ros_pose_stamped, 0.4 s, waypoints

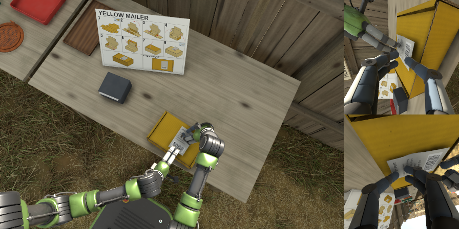R 598 -29 950, -15 51 -85, -98 3 19, 11, tips 0 -14 145, 12 14 147, -12 14 146. L 498 -21 964, 91 -3 -40, -40 2 -92, 12, tips 0 15 145, 12 -14 147, -12 -14 147. Base. Camera 347 -94 2179, 23 13 -96, 51 -86 0
right_pose: {position: {x: 0.5984, y: -0.0289, z: 0.9502}, orientation: {x: -0.649, y: 0.709, z: 0.249, w: 0.122}}
right_gripper: {position: 0.0105}
right_thumb: {thumb_x: 0.0000, thumb_y: -0.0139, thumb_z: 0.1453}
right_index: {index_x: 0.0115, index_y: 0.0138, index_z: 0.1467}
right_middle: {middle_x: -0.0115, middle_y: 0.0136, middle_z: 0.1463}
left_pose: {position: {x: 0.4983, y: -0.0213, z: 0.9640}, orientation: {x: -0.581, y: 0.604, z: -0.393, w: 0.379}}
left_gripper: {position: 0.0117}
left_thumb: {thumb_x: 0.0000, thumb_y: 0.0149, thumb_z: 0.1453}
left_index: {index_x: 0.0115, index_y: -0.0139, index_z: 0.1467}
left_middle: {middle_x: -0.0115, middle_y: -0.0139, middle_z: 0.1466}
base: {forward: 0.0000, left: 0.0000, turn_left: 0.000}

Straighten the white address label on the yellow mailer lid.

right_pose: {position: {x: 0.5979, y: -0.0280, z: 0.9395}, orientation: {x: -0.648, y: 0.710, z: 0.251, w: 0.115}}
right_gripper: {position: 0.0373}
right_thumb: {thumb_x: 0.0000, thumb_y: -0.0409, thumb_z: 0.1503}
right_index: {index_x: 0.0115, index_y: 0.0140, index_z: 0.1467}
right_middle: {middle_x: -0.0115, middle_y: 0.0137, middle_z: 0.1465}
left_pose: {position: {x: 0.4819, y: -0.0204, z: 0.9657}, orientation: {x: -0.581, y: 0.604, z: -0.392, w: 0.378}}
left_thumb: {thumb_x: 0.0000, thumb_y: 0.0152, thumb_z: 0.1454}
left_index: {index_x: 0.0115, index_y: -0.0147, index_z: 0.1466}
left_middle: {middle_x: -0.0115, middle_y: -0.0143, middle_z: 0.1468}
